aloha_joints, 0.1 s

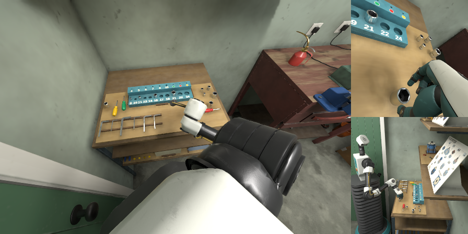R joints -26 35 132 -5 -96 82, 277 -406 68, 0 1 -100, 44 -90 -1, 26, tips 15 18 125, 15 75 126, 6 43 74, -10 40 66, -22 39 60. Torso joints 447. Base. Head -43 55. Camera 42 -54 658, 42 -38 -82, -68 -74 0
[-0.446, 0.614, 2.298, -0.088, -1.674, 1.423, 0.28, 0.015, 0.018, 0.125, 0.015, 0.075, 0.126, 0.006, 0.043, 0.074, -0.010, 0.040, 0.066, -0.022, 0.039, 0.060, 0.447, 0.000, 0.000, 0.000, -0.745, 0.966]

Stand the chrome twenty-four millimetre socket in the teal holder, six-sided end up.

[-0.443, 0.575, 2.265, -0.119, -1.639, 1.400, 0.28, 0.015, 0.018, 0.125, 0.015, 0.075, 0.126, 0.006, 0.043, 0.074, -0.010, 0.040, 0.065, -0.021, 0.039, 0.059, 0.447, 0.000, 0.000, 0.000, -0.744, 0.964]
